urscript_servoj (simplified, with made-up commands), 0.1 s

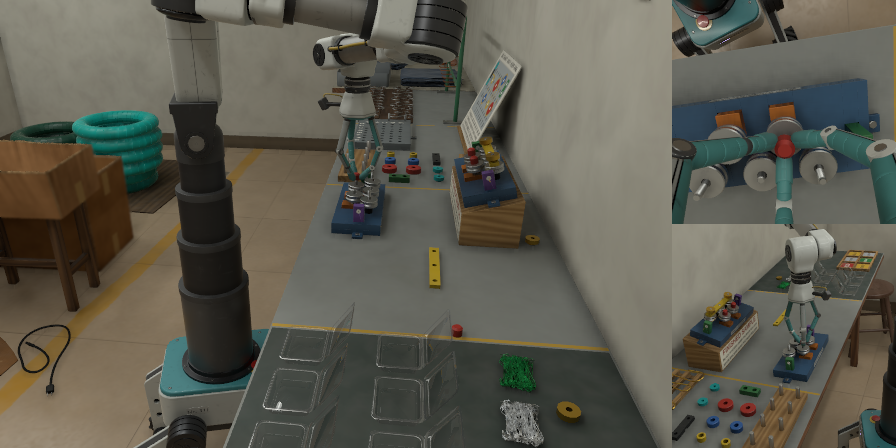R joints 82 15 -108 125 71 -79 78, 360 78 84, 1 -1 -100, 82 57 0, 13, tips 0 -13 199, 12 6 199, -10 6 199. Torso joints 396. Base. Camera 102 -1157 544, 15 89 -42, 99 -16 0
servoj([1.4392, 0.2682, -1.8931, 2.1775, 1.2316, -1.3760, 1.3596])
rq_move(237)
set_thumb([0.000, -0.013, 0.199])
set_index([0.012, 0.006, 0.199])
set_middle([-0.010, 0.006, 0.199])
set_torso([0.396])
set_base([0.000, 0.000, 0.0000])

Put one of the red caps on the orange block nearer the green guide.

servoj([1.4237, 0.2649, -1.9071, 2.1647, 1.2102, -1.3676, 1.3570])
rq_move(255)
set_thumb([0.000, -0.005, 0.196])
set_index([0.001, -0.001, 0.195])
set_middle([0.001, 0.000, 0.195])
